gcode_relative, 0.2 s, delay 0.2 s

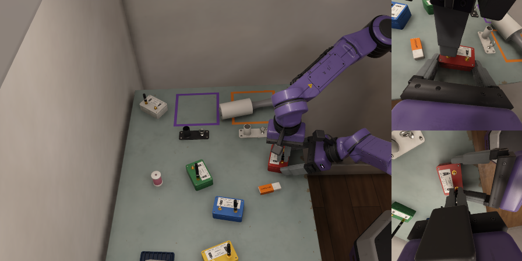R 596 -27 861, 0 1 -100, -99 15 0, 8. L 578 -45 822, 84 -16 -51, -19 -98 0, 79. Base. Camera 710 688 1815, 11 -64 -76, -99 -7 -8

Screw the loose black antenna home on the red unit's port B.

T1 G91 G1 X-0.1 Y0.0 Z0.0 A-0.1 B-0.2 C-23.9 S0.0
T2 G91 G1 X0.0 Y0.0 Z0.0 A0.0 B0.0 C0.0 S69.4
